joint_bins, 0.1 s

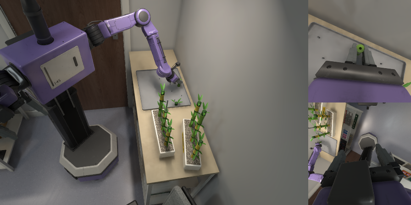R joints 154 68 67 103 -3 -132 101, 401 -292 526, 14 26 -96, -17 -94 -28, 94. L joints 122 65 7 97 20 56 114, 470 609 58, 35 62 -71, 87 -49 0, 20. Torso joints 832. Base. Camera 856 -340 1014, -33 54 -77, 81 59 6

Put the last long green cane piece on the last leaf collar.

128 128 128 128 128 128 128 255 136 129 123 131 129 130 124 38 128 128 128 128
